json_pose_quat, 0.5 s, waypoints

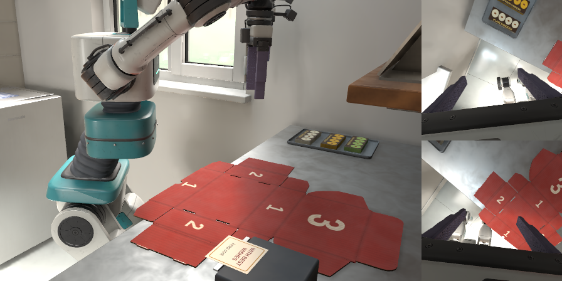R 418 -135 232, 0 0 -100, 0 -100 0, 128. L 506 242 291, 0 0 -100, 0 -100 0, 128. Base. Camera 237 -1122 404, 6 95 -30, 100 -6 3
{"right": {"position": [0.418, -0.135, 0.232], "rotation": [0.000, 1.000, 0.000, -0.001], "gripper": 0.128}, "left": {"position": [0.506, 0.242, 0.291], "rotation": [0.001, 1.000, 0.001, 0.000], "gripper": 0.128}, "base": [0.000, 0.000, 0.000]}

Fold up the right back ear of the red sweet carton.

{"right": {"position": [0.418, -0.138, 0.232], "rotation": [-0.001, 1.000, 0.000, 0.000]}, "left": {"position": [0.507, 0.239, 0.290], "rotation": [0.000, 1.000, 0.001, 0.000]}, "base": [-0.028, 0.003, -0.214]}
